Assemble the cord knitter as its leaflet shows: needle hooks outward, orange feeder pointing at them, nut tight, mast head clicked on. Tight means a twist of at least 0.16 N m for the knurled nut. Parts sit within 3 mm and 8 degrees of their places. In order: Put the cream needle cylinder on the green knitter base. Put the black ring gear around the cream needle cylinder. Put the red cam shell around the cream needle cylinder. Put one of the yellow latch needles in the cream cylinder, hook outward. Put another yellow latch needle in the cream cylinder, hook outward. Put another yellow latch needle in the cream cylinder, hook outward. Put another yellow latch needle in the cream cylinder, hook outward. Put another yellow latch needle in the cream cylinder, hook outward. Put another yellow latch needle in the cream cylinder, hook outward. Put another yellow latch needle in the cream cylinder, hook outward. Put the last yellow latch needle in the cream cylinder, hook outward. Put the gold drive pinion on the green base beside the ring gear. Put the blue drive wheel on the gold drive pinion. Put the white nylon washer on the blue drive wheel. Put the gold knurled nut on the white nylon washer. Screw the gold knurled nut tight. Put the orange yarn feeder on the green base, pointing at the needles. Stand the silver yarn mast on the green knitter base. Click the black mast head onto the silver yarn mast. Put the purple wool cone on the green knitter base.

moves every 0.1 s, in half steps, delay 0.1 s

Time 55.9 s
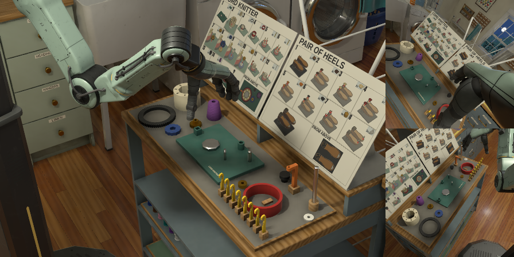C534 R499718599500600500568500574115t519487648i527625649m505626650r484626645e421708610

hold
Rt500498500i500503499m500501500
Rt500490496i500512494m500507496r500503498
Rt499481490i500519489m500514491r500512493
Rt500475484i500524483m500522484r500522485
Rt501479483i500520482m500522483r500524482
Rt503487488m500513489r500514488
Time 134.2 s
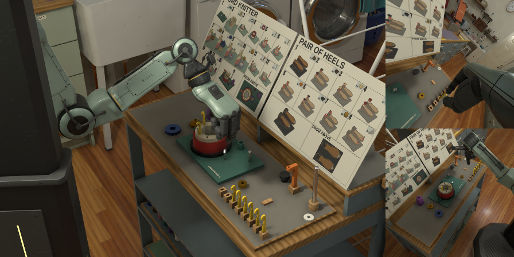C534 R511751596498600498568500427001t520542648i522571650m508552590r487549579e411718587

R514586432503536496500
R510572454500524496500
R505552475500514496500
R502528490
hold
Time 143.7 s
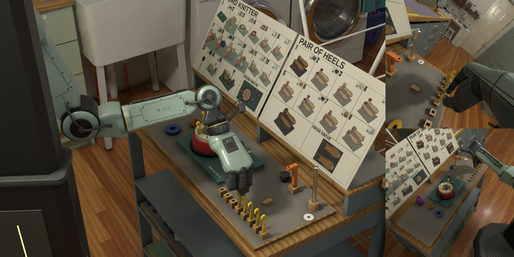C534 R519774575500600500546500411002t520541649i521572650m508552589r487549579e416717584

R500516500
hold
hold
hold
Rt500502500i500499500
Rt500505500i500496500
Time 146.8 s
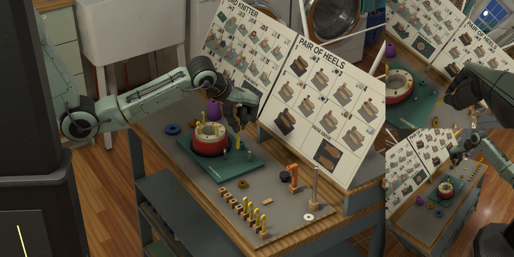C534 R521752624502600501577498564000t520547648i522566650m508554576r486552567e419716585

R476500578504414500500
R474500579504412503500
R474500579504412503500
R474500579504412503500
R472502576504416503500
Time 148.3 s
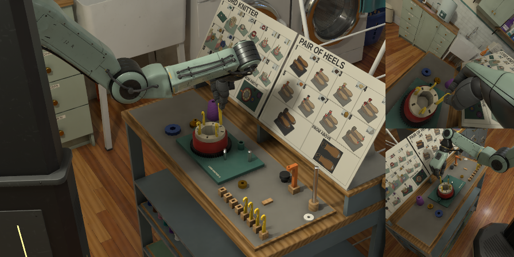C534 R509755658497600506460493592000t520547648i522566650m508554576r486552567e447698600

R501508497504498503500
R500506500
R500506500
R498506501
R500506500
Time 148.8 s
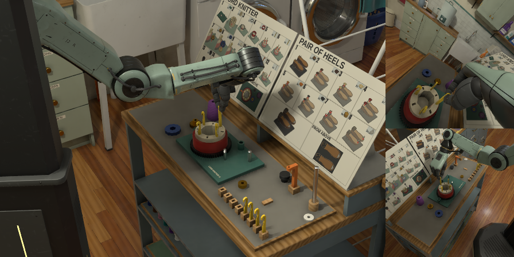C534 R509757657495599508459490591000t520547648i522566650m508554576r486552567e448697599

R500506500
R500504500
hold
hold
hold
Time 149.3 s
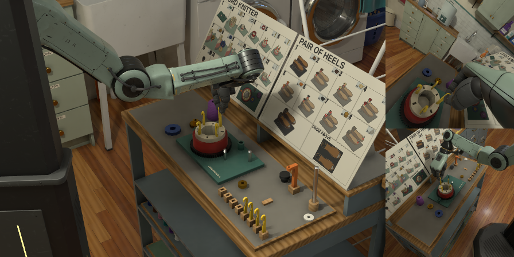C534 R509758657495600508459490591000t520547648i522566650m508554576r486552567e448697599

R499516498
R499532498
R500532500
R501524502
R500514500
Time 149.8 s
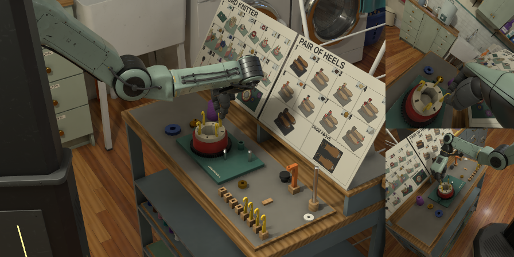C534 R509765657494599508459490591000t520547648i522566650m508554576r486552567e449697600

hold
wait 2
Rt502507498i501492497
Rt501502499i501497499
Rt500499500i500501500
hold
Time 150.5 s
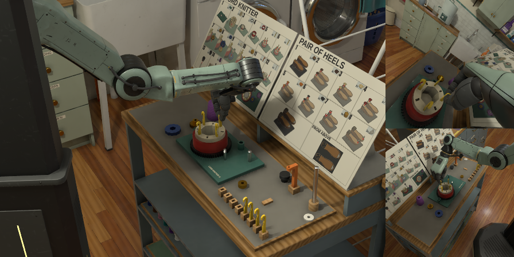C534 R509765657495600508459490591000t520546648i522567650m508554576r486552567e449697600

Ri500501500
Rt500499500i500501500
Rt500497500i499503500
Rt500497500
Rm500500501r500499501
Rm500498504r500498506
R500494500t500499500i500501500m500496507r500497508
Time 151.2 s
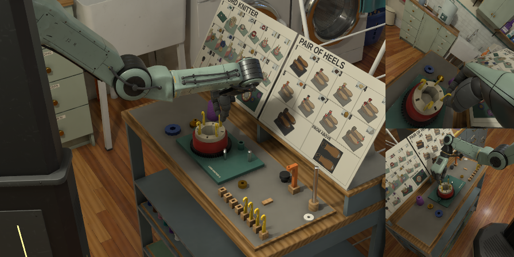C534 R509766657495600508459490591001t519542648i521570650m508554577r486551568e449697600

R500468500m500500506r500497508
R501436497m500500504r500499506
R506410481m500500503r500500504
R512402458501500497500t500499500m499500503r500500503
R524430422501498493500
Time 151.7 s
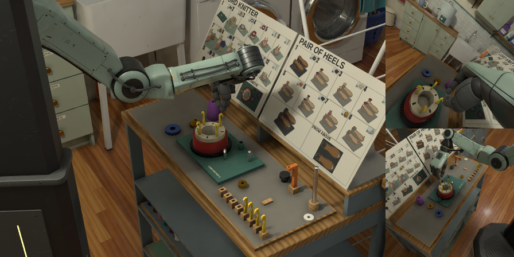C534 R510750654496600509459490591001t519542648i521571650m508552585r486549578e448698597

R536468388500496491500m500500503
R541490372500496491500m500500503
R539496369500496491500
R529504367499496489500m500500502
R519512365501496488500m500500501
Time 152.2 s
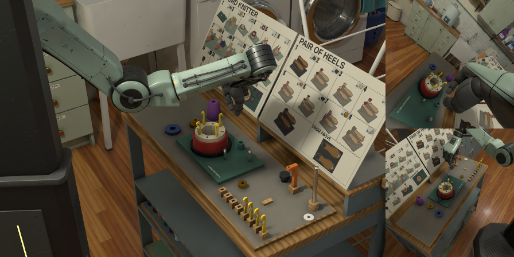C534 R521743623505599510456493590002t519541648i521571650m508552589r486548580e451698583

R509524367501496488500
R498536368499496489500
R489548372499498489500
R486558379499498489500
R487574389497498490500
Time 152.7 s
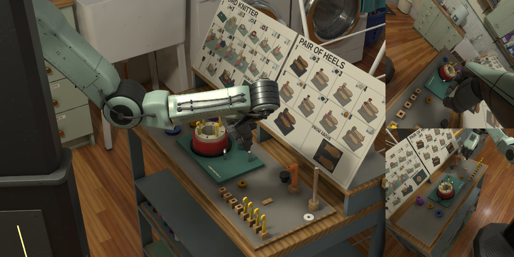C534 R522752588516598512453497588001t519541648i521571650m508552590r486548580e447701568

R488582405498498492500
R492572434499498494500
R499556464
R501530486
R500510496
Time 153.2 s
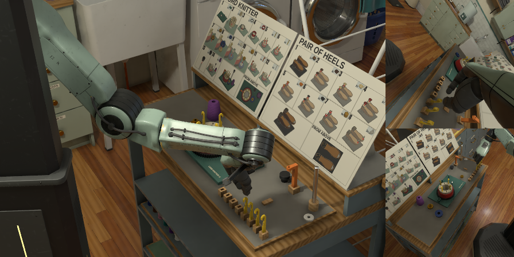C534 R521770569521597512452499587001t519541648i521571650m508552590r486548580e447699561

hold
hold
R503514501500502500500
R504526500500504500500
R503526501
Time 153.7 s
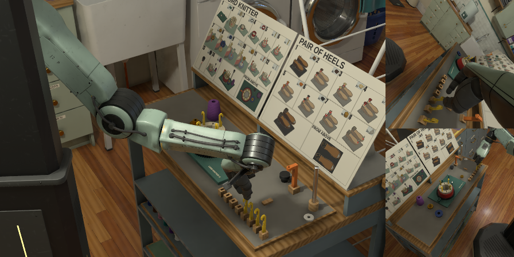C534 R521772569521597512453500588001t519541648i521571650m508552590r486548580e448699561

R503520501
R501512502
hold
hold
R500500500
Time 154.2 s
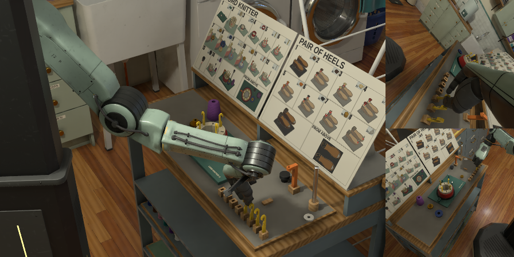C534 R522776569521597511453500588001t519541648i521571650m508552590r486548580e448698560

Rt500501500i500499500
Rt500504500i500496500
hold
Rt500504500i501495500
Rt500504500i501495500
Ri501495500
Rt500503499i500497498
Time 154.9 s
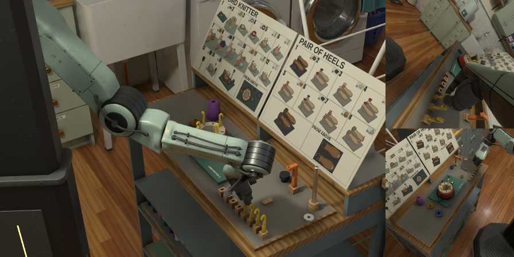C534 R522776569521597511453500588000t519545649i522566651m508552590r486548580e449698560

Rt501507498i501493497m500500497r500501497
Rt502511496i502490495m500500496r500500496
hold
R500496500i501489496m500500496r500500497
R500476500t501510497i501489497m500500496r500500497
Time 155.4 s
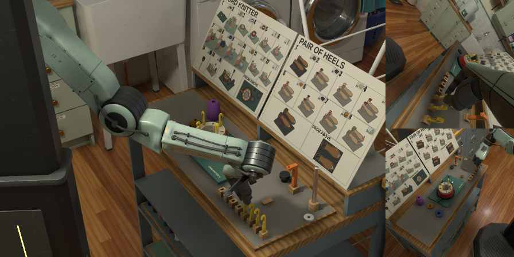C534 R522776569521597511453500588000t520547648i523565650m508552586r486548576e448698560

R499454503500502500500m500500496r500500497
R493440517500506500500m500500496r500501497
R488432533500510500500m500500496r500501497
R483430545501512502500
R480426556503514501500m500501497r500501497
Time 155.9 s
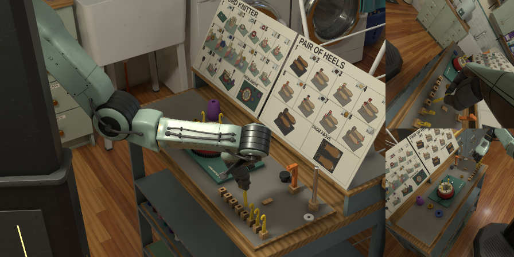C534 R520762574522597510458500591000t519547648i522565650m508552579r486549571e441704564

R479424563503516501500
R474428575504520503500
R469436591504526503500t502510497m500501498r500502498
R463442606505530502500
R459450615505530502500
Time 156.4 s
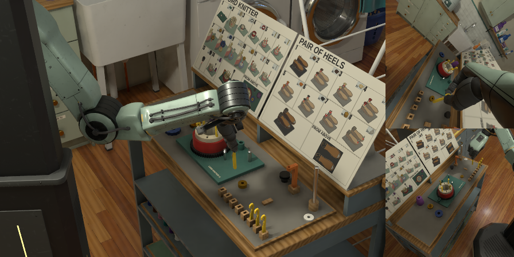C534 R513742594523597507477499597000t519547648i522565650m508554576r486552568e428712574

R457460620504532500500
R457474624504536500500
R455486625507536501500
R455496625506534499500
R457504620506532499500
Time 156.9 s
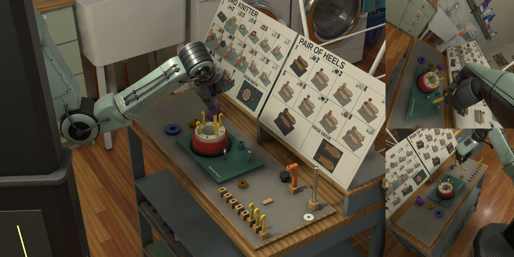C534 R501734627524597502510496599000t519547648i522565650m508554575r486552567e411718584

R459508615506532499500
R463522606505530497500
R471558578504522498500
R482588548504512498500
R492586523504506498500
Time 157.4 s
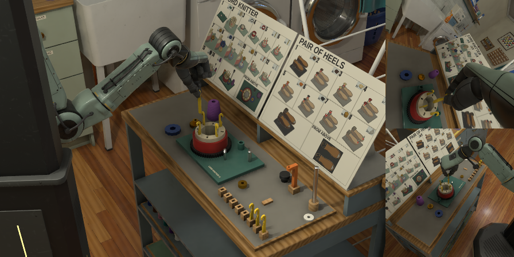C534 R491744653524597497535494594000t519547648i522565650m508554575r486552567e399720586

R497564506
R500532500
hold
R500502500
hold
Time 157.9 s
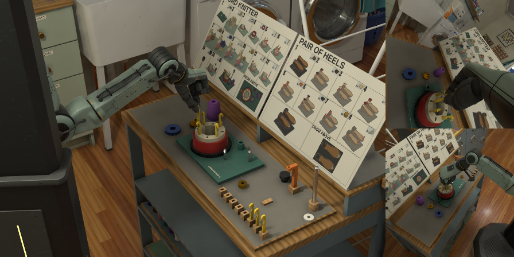C534 R490755655525597498536492593000t519547648i522565650m508554575r486552567e397721585

hold
hold
R498506501505506502500
R496512502510512502500
R498510501507508501500
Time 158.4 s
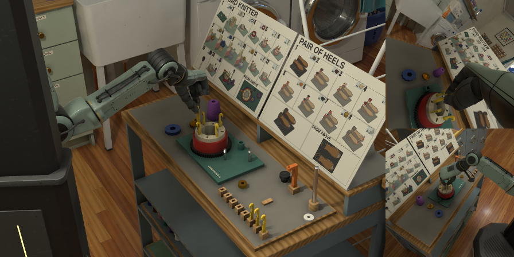C534 R490756655524597501540489591000t519547648i522565650m508554575r486552567e395721584

R498506501
R500506500t503510497
R500508500
R500508500
R500508500
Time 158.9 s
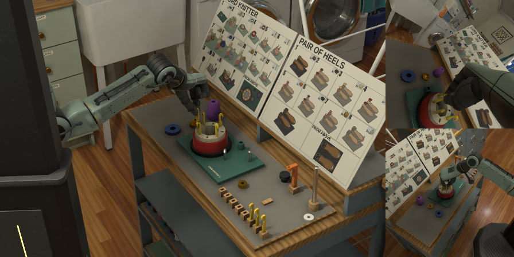C534 R490758655524597502541488590000t520547648i522565650m508554575r486552567e394721583

hold
hold
hold
R500516500
R498532501
R497534499
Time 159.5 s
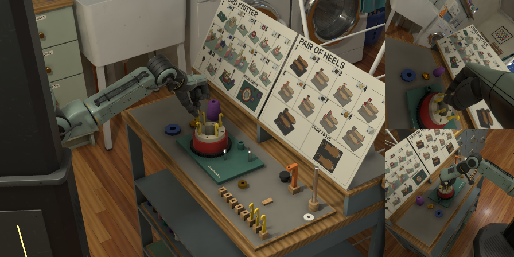C534 R490761655524597502541488590000t520547648i522565650m508554575r486552567e394721583

R500526500
R500514500
hold
hold
hold
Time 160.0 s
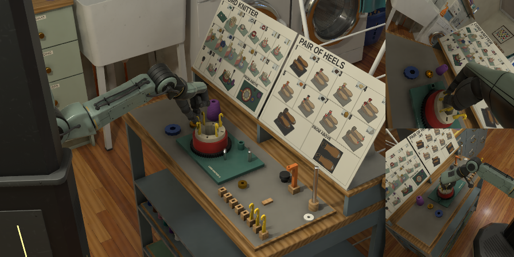C534 R490766655524597502541488590000t520547648i522565650m508554575r486552567e393721583

Rt502505498i501495498
Rt501500500i500499500
Rt500499500i500501500
hold
Rt500499500i500501500
Rt500499500i500501500
Rt500496500i499504500
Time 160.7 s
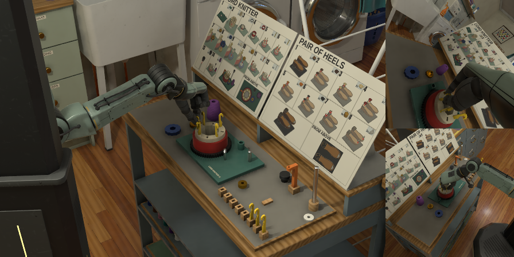C534 R490766655524597502541488590000t520544648i522567651m508554575r486552567e393721583

hold
Rt500498500i499504500m500500502r500499503
Ri500502500m500496505r500497507
R497484499m500499507r500497508
R493456499m500499509r500498508
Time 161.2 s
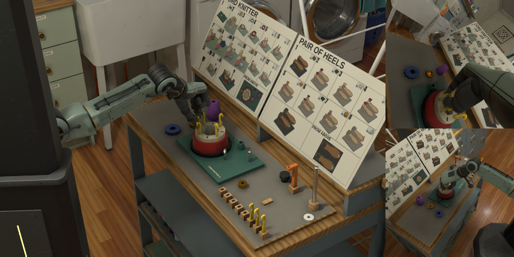C534 R490765655524597502541488590001t519541648i521571650m508552579r486550572e393721583

R495426491500498500500m500501507r500499506
R505402479498494501500m500500506
R516412453498488501500
R529450422496478502500m500500502
R539480398495472503500m500500501
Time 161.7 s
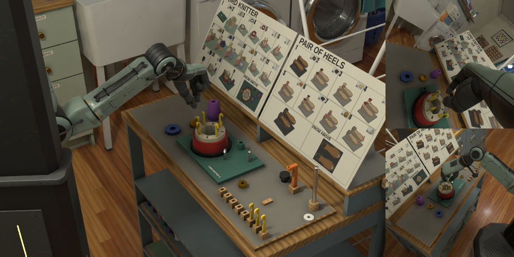C534 R491745648524597503535488593001t520541648i522571650m508552588r486548579e398721583

R542492387495468503500
R545494384494466501500
R546498381494466501500
R546504378494466501500r500500501
R546512376493466499500
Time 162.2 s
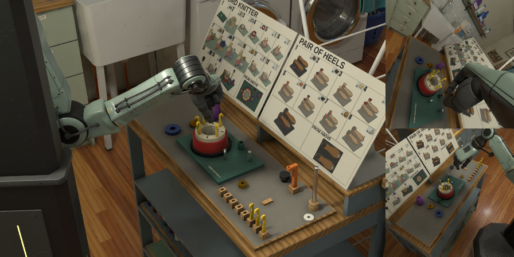C534 R503743617523597506504492600001t520541648i522571650m508552589r486548579e415717579

R546520376493466499500
R544528377495466498500
R542534383495468498500
R538542396493472499500
R535546407495474498500
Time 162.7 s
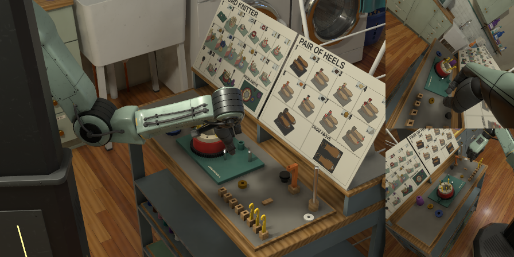C534 R516750585522597510473496596001t520541648i522571650m508552589r486548580e435708567

R529548422496478500500
R523548436496482500500
R518546445496486497500
R518546452496488497500
R516546467496490497500
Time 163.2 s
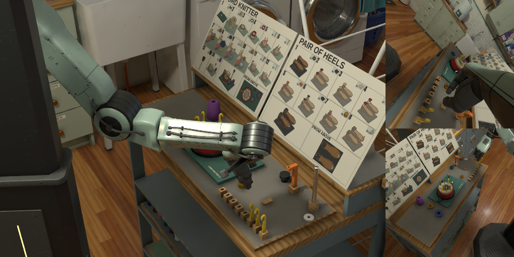C534 R523764566521597512456498590001t520541648i522571650m508552589r486548580e448697558

R512538480497494499500
R505520493
hold
R498498501
hold
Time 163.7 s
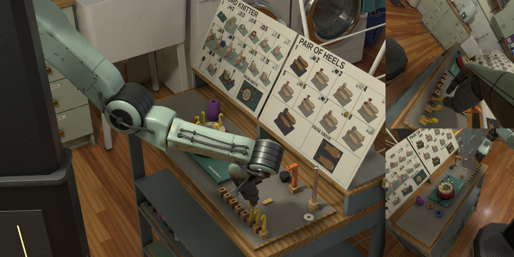C534 R525770562521597512452500588001t520541648i522571650m508552589r486548580e453693557

R500500500
hold
R503512501
R503524501500502500500
R503526501
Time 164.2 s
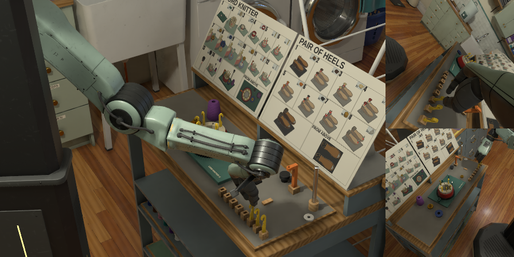C534 R525772562521597512452500588001t520541648i522571650m508552589r486548580e454692556

R504520500
R503512501
hold
hold
hold
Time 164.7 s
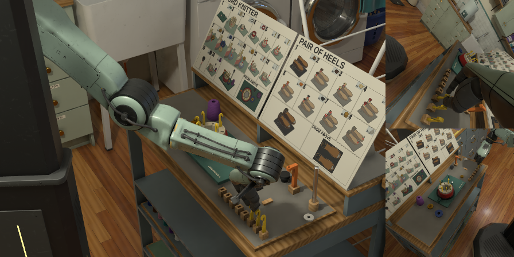C534 R526776562521597512453500588001t520541648i522571650m508552589r486548580e456690556

R500500500i500498500
Rt500504500i500495500
Ri501494500
Rt500504500i501494500
Rt500504500i501495500
